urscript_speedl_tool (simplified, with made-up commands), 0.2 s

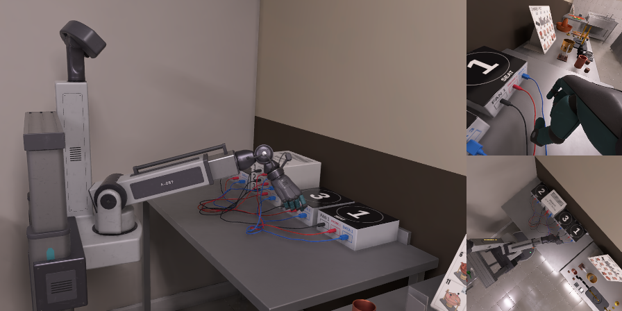R 251 564 1529, 32 91 28, 48 11 -87, 23, tips 16 19 106, 16 77 105, 6 36 86, -9 31 78, -18 32 70. Base. Camera 683, 1 24 97, 100 -3 0

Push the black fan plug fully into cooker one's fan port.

halt
